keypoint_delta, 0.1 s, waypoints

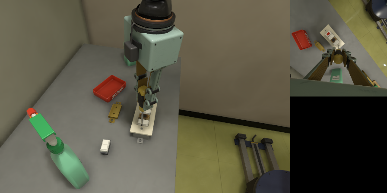R 20 401 356, -2 100 0, 52 1 -85, 31. Base. Camera 631, 4 74 67, 100 -5 0

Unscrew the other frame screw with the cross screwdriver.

R499492495533500478471500526
